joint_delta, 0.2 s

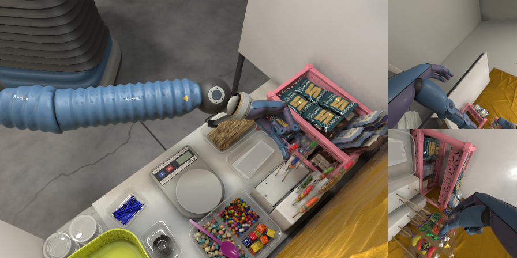R joints 54 54 -45 81 11 -26 -19, 959 -623 229, 64 -65 -41, 71 71 -2, 17, tips 16 19 145, 14 63 142, 7 37 74, -8 29 61. L joints 2 22 -31 121 72 22 17, 562 22 245, 57 -80 17, -75 -59 -29, 116, tips 15 27 139, 23 -111 142, 6 -111 142, -11 -111 137. Torso joints 149. Camera 746 -970 866, -3 51 -86, 100 9 1

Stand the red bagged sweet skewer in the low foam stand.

R501498499496500501499485t501527499i504474489m500499500r500500500 L500500500500500499499500
